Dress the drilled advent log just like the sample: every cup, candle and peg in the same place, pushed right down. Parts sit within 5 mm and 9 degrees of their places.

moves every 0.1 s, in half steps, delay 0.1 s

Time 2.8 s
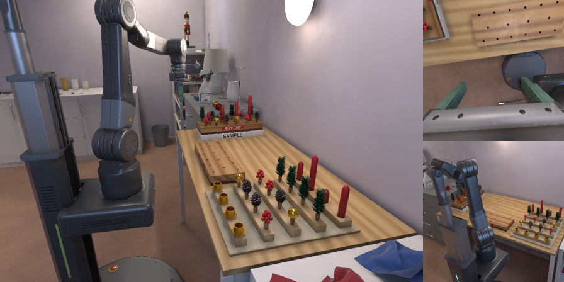C520 R465563562500600500518500402110e427476483

B517466513
B514472510
B510477508
B507483506
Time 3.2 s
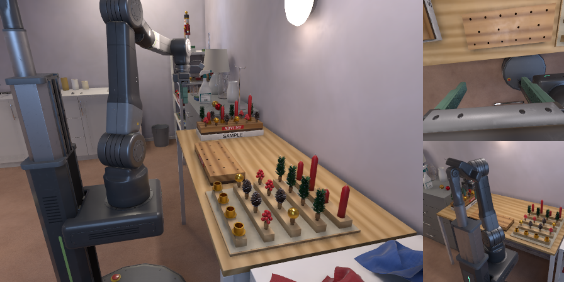C520 R470563552500600500521500402110e434476472

B505489504
hold
hold
hold
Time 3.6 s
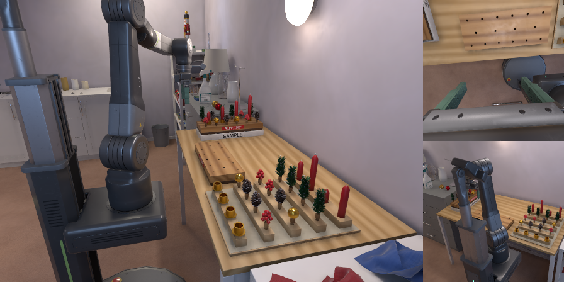C520 R471563550500600500522500402110e436476470

hold
hold
E501500
E516500
E544500
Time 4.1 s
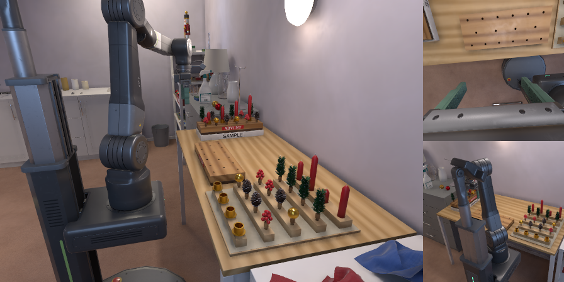C520 R471563551500600500522500402110e436476470

E574500
E592500
E587500
E562500
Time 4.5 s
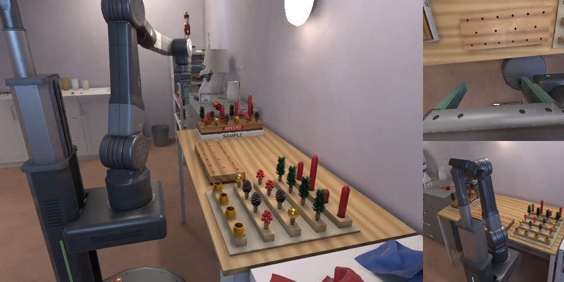C520 R471563551500600500522500402110e436476470

hold
hold
hold
hold
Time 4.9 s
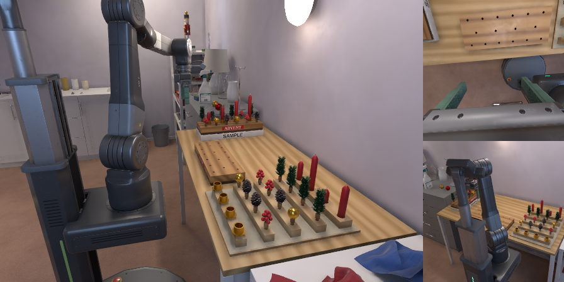C520 R471563551500600500522500402110e436476470

hold
hold
R501484494
R504470487
R512460472
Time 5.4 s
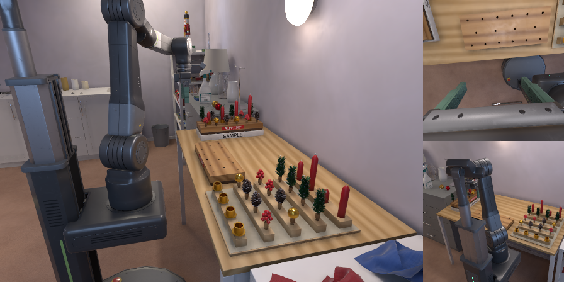C520 R471560550500600500522500402110e436475468

R517462457500500500460
R525468437500500500460
R530482421500500500460
R536504411
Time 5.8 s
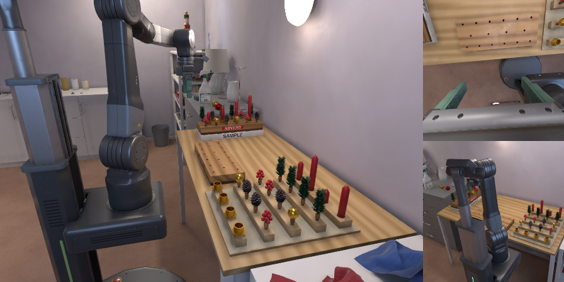C520 R476553537500600500522500402109e434474457

R538526407500500500460
R537548413498500499460
R533564420498500499474
R531572424
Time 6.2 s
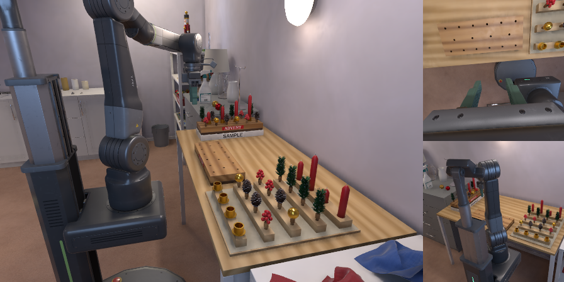C520 R484563519500600500522500402043e432473449

R530570421
R530570421
R531570424
R531572424
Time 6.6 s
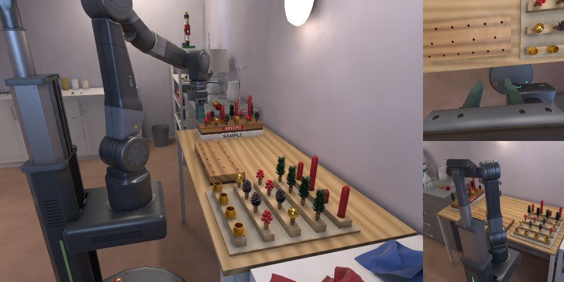C520 R491578503500600500522500402043e432473448

R531572424
R531570424
R531570424
R532570422
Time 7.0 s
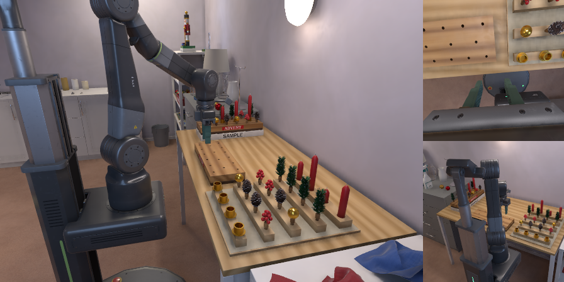C520 R497594486500600500522500402043e437473452

R531570424
R529566429
R525560437
R522552448
